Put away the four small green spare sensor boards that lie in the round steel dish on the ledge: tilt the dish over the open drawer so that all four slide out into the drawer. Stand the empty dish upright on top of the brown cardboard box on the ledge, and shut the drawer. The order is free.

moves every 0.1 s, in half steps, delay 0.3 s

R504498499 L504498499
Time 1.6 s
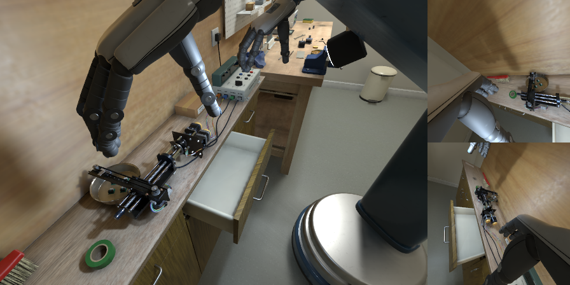C540 R541569440501600500406501465136t521485675i530648677m506649678r482650673l460647646e643513535 L475544319500600500594500535136t521515675i530352677m506351678r482350673l460353646e593534281

hold
Ri501500500m501500500r500485502l500497502
Ri503500500m502500500r501441491l502469509
Rm503500500r502416458l509424494
Ri503501500r503428424l511413455
Rr501466433l506444432
Rr501493464l502483451
Rr501500491l501500480
Ri500499500r501501497l501501493
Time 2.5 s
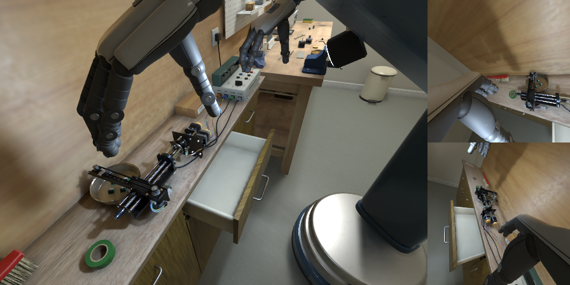C540 R541570440501600500406501465136t521485675i533649677m508649678r484563631l468571640e643513535 L475544319500600500594500535136t521515675i530352677m506351678r482350673l460353646e593534281

R494498493t500504501i500496501m500496500l501501494
R485498487500498502500t500507502i500494501m500493500
R469500476499494504500t500510501i500494499m500490500l500501499
R452502465499492504500t500510500i500496498m500489500
R438504458497492507500t500511500m500489500
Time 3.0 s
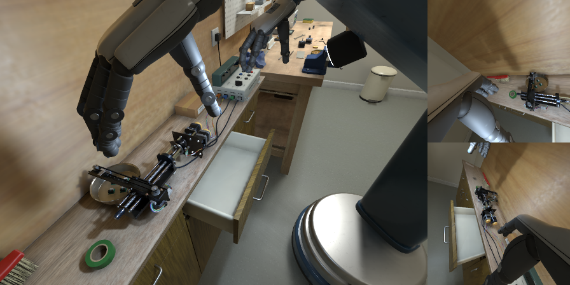C540 R541570440501600500406501465136t521485675i534643679m509648678r486557594l470555586e642513535 L475544319500600500594500535136t521515675i530352677m506351678r482350673l460353646e593534281

R433504452497490507500t500510500i500496499m500489500
R433504452495490507500t500510500i500493500m500489500e399476494
R438502456495490507500t500511500i500490500m500489500e408478490
R443504459495492507500t500511500i500489500m500489500e429502482
R445504460496492509500t500511500i500489500m500489500e456546466
